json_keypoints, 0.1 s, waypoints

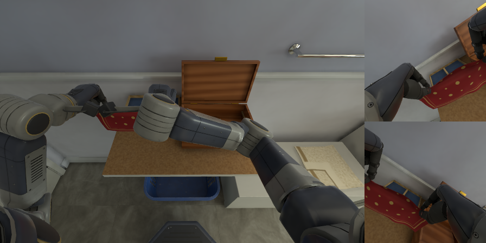R 462 83 245, 34 10 -94, 94 0 34, 0, tips 15 33 125, 17 47 124, 6 45 63, -10 43 56, -22 42 51. L 462 251 246, 34 -10 -94, -94 -1 -34, 0, tips 14 -36 126, 17 -49 125, 6 -45 63, -10 -43 56, -22 -42 51. Base. Head 0 50. Camera 110 2 597, 64 0 -77, 0 -100 0
{"right": {"points": [421.6, 70.6, 357.6, 452.5, 82.7, 241.9, 471.3, 82.8, 248.7], "thumb": [15.1, 33.5, 124.8], "index": [17.3, 47.1, 124.3], "middle": [6.1, 45.0, 62.7], "ring": [-10.0, 42.6, 56.0], "little": [-21.7, 41.7, 50.7]}, "left": {"points": [421.4, 263.0, 358.1, 452.7, 250.6, 242.4, 471.5, 250.7, 249.2], "thumb": [14.5, -36.3, 125.9], "index": [17.0, -48.7, 124.7], "middle": [6.3, -44.9, 62.8], "ring": [-9.9, -43.1, 55.8], "little": [-21.7, -41.7, 50.6]}, "base": [0.0, 0.0, 0.000], "head": [0.000, 0.872]}

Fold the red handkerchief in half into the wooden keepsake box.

{"right": {"points": [422.1, 70.7, 358.6, 452.7, 82.8, 242.7, 471.5, 82.9, 249.4], "thumb": [15.3, 43.5, 122.3], "index": [18.4, 38.4, 121.1], "middle": [6.1, 44.7, 63.3], "ring": [-10.1, 42.9, 55.9], "little": [-21.0, 40.8, 51.3]}, "left": {"points": [420.9, 262.6, 358.3, 452.1, 250.2, 242.6, 470.9, 250.3, 249.4], "thumb": [15.9, -51.6, 121.5], "index": [18.7, -38.8, 120.8], "middle": [6.3, -44.7, 62.6], "ring": [-10.0, -43.3, 55.7], "little": [-21.0, -40.8, 51.2]}, "base": [0.5, 0.5, 0.000]}
